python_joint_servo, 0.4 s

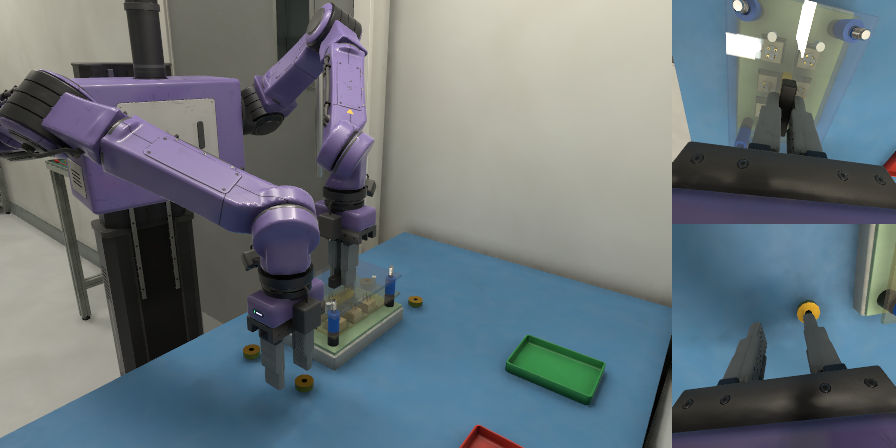R joints 104 4 47 55 -29 -79 51, 621 -71 54, 0 0 -100, -16 99 0, 42. L joints 130 9 32 89 -20 -63 -23, 536 103 108, 0 0 -100, 99 16 0, 13. Torso joints 689. Base. Camera 1050 -369 457, -70 62 -35, 66 75 1
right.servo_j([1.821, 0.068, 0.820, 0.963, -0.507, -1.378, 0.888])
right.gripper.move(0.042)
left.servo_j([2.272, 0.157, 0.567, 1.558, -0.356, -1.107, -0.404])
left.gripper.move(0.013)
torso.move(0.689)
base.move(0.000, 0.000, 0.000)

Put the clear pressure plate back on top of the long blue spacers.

right.servo_j([1.820, 0.066, 0.820, 0.961, -0.506, -1.378, 0.889])
left.servo_j([2.273, 0.157, 0.567, 1.557, -0.355, -1.108, -0.405])
left.gripper.move(0.030)
